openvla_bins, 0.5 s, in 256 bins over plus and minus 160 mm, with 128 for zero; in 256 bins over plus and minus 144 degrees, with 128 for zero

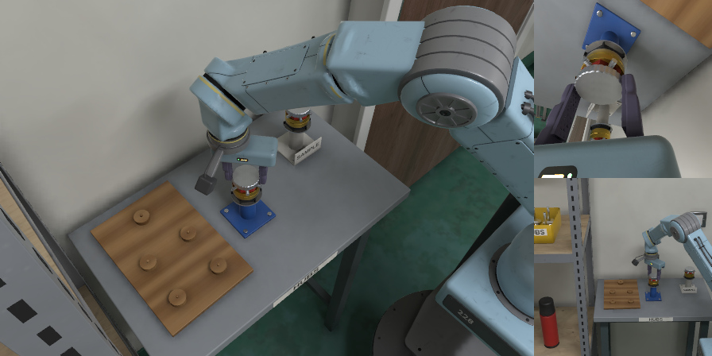R -61 -8 844, 0 60 80, -99 -11 8, 49. Camera 805, 0 -59 -80

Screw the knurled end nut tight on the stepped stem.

141 116 137 127 160 171 140
